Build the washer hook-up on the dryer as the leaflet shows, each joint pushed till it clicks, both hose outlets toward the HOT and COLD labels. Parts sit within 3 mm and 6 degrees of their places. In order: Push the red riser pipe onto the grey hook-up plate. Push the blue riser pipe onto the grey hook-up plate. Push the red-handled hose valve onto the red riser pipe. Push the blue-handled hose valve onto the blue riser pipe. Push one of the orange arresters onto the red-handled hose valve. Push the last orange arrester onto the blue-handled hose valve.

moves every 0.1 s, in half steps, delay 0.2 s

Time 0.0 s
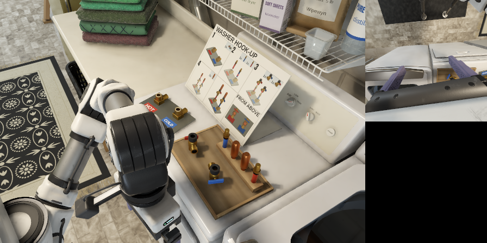C544 R489628310500600500436500577110e455613381

hold
B504502500
B514509500
B527517500
B539524500
B546528501
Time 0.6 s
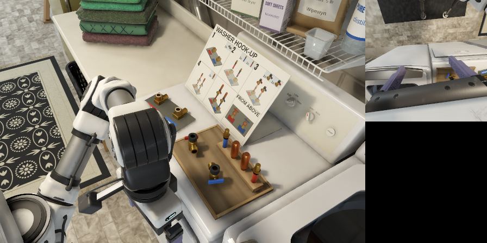C544 R491627314500600501436499577110e456613383

B547529501
B543527500
B536522500
B525515500
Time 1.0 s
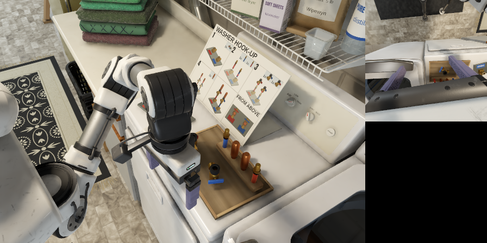C544 R499628340500600500436500577110e465613410

B511507500
hold
hold
hold
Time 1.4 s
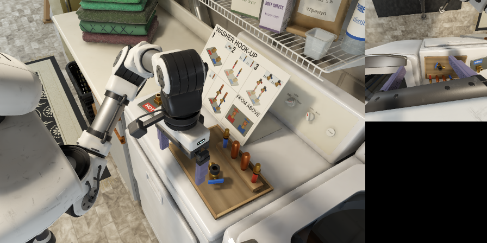C544 R502628347499600500436500577110e467613417

hold
hold
hold
hold
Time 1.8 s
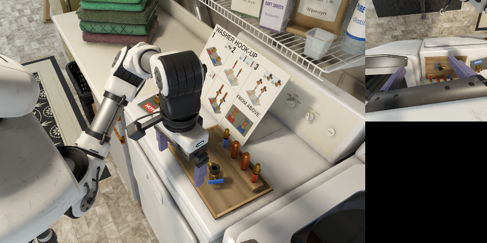C544 R501628346500600500436500577110e467613417

hold
R506512506500500500460
R511526513500498500460
R527544526500494500460
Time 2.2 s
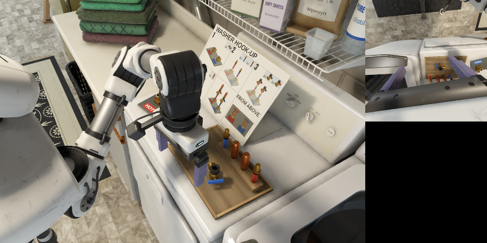C544 R502628347500600500436500577110e467613417

R543560539500492500460
R559566547500488500463
R571562554500486500500
R579554556501484498500
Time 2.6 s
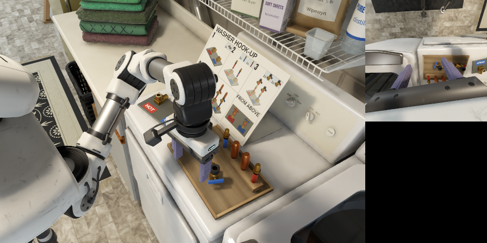C544 R509639353499600500432499574068e468619421

R583548556499484497500
R586542555499484497500e513524505
R591536555501486498500e514512499
R592532556501486498500e510490490
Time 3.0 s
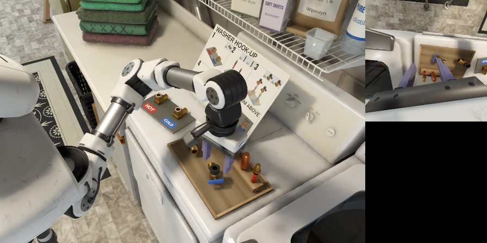C544 R528652367499600500423500564052e471630426

R592530556501484498500e515488485
R591526558501484498500e526502485
R587528553499486497500
R569538541499490497500
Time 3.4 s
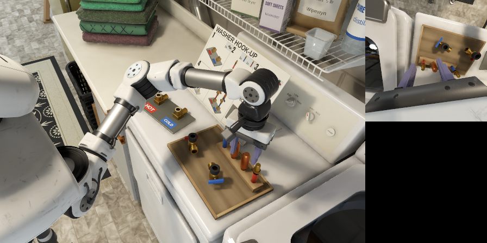C544 R545658378499600500417499556052e473629424

R545542526501494498500
R523534512
R509524505501498498500
R503512499
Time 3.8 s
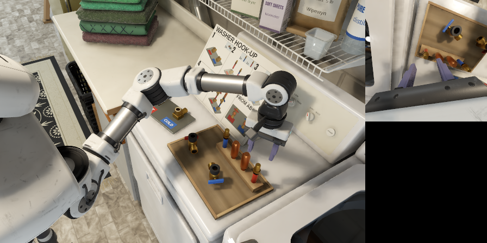C544 R558667386499600500414499551052e480633422

R500504500
hold
hold
hold
R498512499500500500480
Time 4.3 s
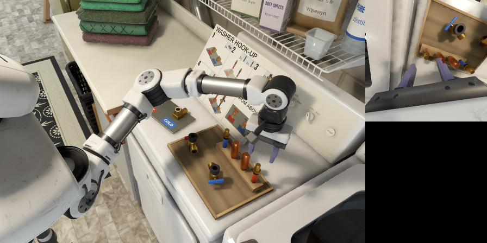C544 R559669386500600500413500550052e480635422

R498526499500500500478
R498544499
R499554497
R499546497500500500480
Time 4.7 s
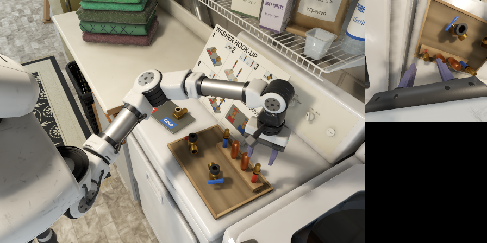C544 R558673386500600500413500550052e479636423

R498532499500500500493
R500518500
R500510500
hold
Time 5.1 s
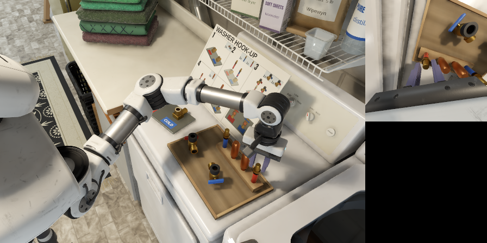C544 R558682386500600500413500550027e479641425

hold
R500500500500500500473
hold
hold
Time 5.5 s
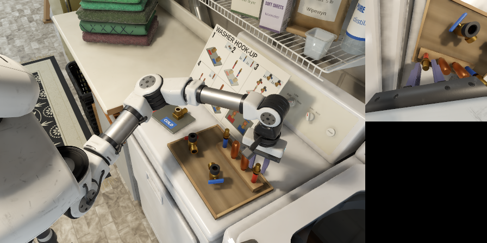C544 R558683385500600500413500550020e479641425

hold
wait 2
R500488500
R500470500
R497442501
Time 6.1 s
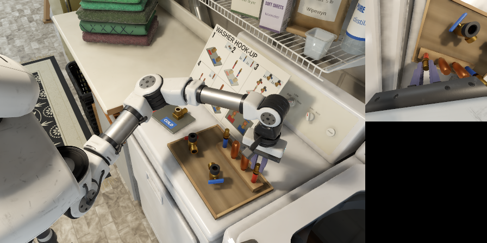C544 R558683386500600500413500550015e479641425

R495418504
R490404510
R482400520
R472408535
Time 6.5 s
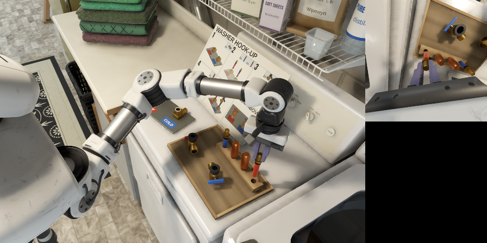C544 R557668386500600500413500550015e479635423

R462422550
R450442564
R441460573
R436478581
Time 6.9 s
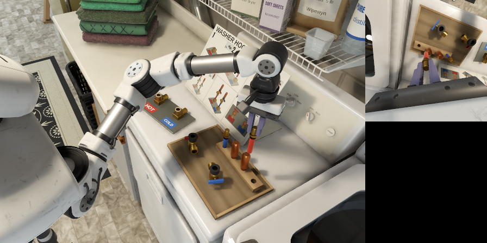C544 R550649395500600500413500550015e474627422

R434492585
R431502586e424508532
R431508586e413492522
R431508586e416494516
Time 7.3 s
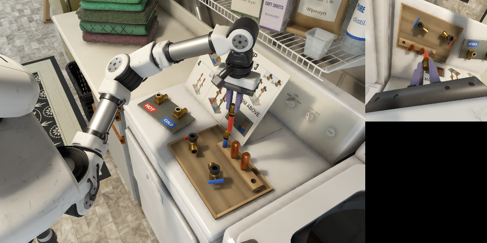C544 R536645413500600500413500550015e459626429

R432508584e423508516
R434510585e432514513
R433510587502500501500e428496502
R433508587e430494499
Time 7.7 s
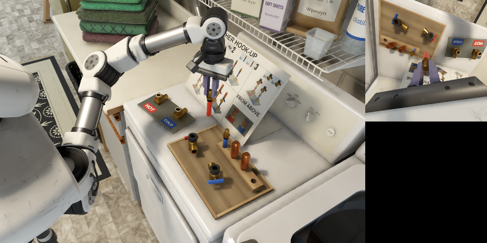C544 R521647432500600499413501550015e441627434

R431508586e440506502
R433510587
R433510587
R432508584e453490491
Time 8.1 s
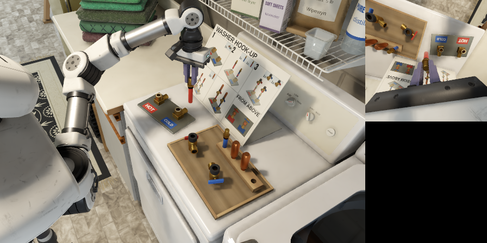C544 R506650450500600500413500550015e427628434

R432510584e456486488
R431508586
R434512585
R440524579
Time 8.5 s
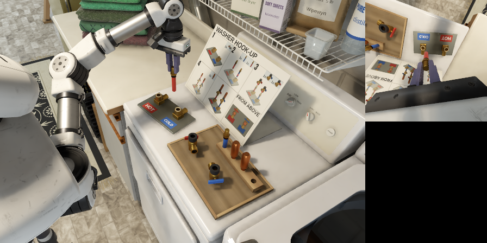C544 R491652469500600500413500550015e417628433

R446538566
R464552546
R481556526
R493544510
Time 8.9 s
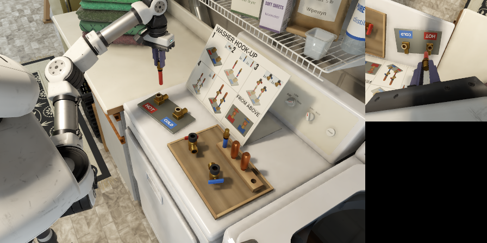C544 R478658485500600499413500550015e412632434

R497526501
R500512500
hold
hold
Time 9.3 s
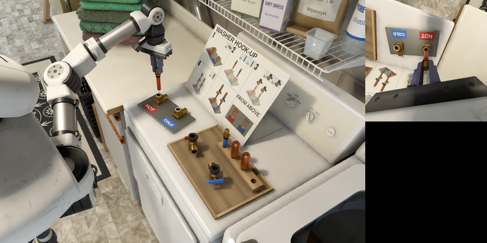C544 R476666487500600500413500550015e409637435

R501500498
hold
hold
hold
R497508496
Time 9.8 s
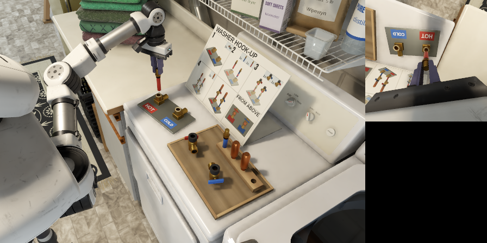C544 R476667487500600500413500550015e409637435

R495516493
R494518494
R496518498
R501520498
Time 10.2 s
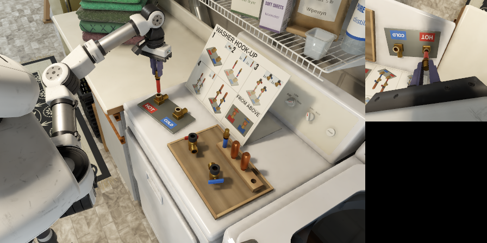C544 R475670486500600500413500550015e406639435

R500522500
R500524500
R500524500
R500522500
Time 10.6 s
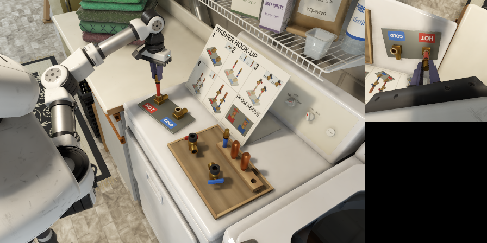C544 R475674486500600500413500550015e406641436

R500518500
R500512500
R500510500
R500504500
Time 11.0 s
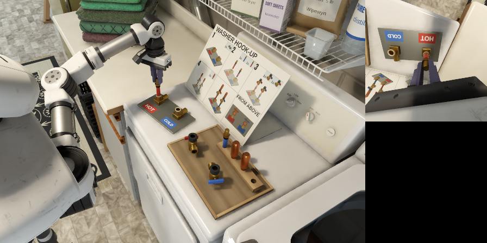C544 R475678486500600500413500550015e405643436

R500496500
R499494497
hold
hold
R498498499500500500514
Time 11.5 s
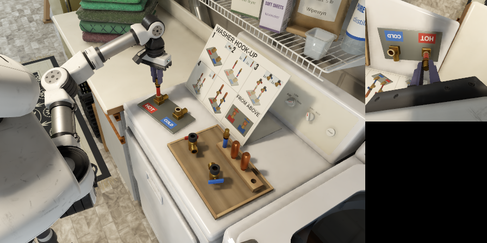C544 R476678486500600500413500550015e404643436

R498500499500500500512
hold
hold
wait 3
R500488500500500500509
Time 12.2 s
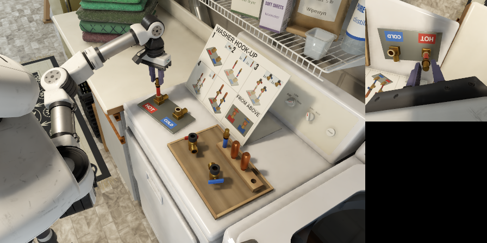C544 R475678486500600500413500550027e404643436

R503470499
R505444496
R507422490
R521416477500498500500
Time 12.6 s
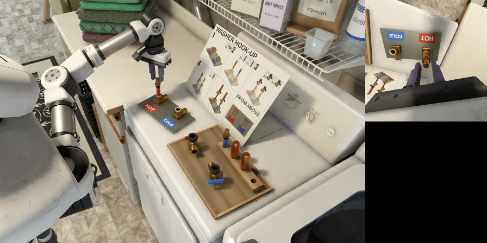C544 R476673486500600500413500550027e405641436

R536424463500496500500
R553448447500496500500
R566472431500496500500
R572492425500496500500
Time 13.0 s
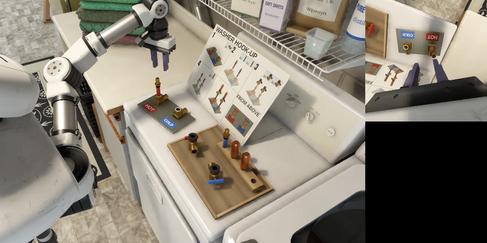C544 R481656480500600500412500548036e411632434

R575504424498496499500
R576510423498496499500
R576512423500494500500
R576512423e546488500
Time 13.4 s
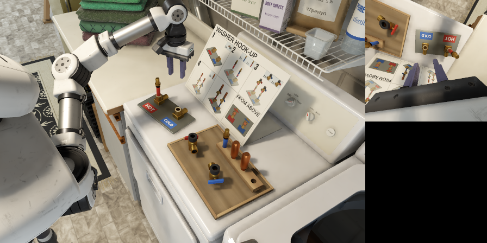C544 R498655463500600500411500545036e418629434

R576512423498496499500e551488498
R576512423498496499500
R576512423498496499500
R576510423500496500500
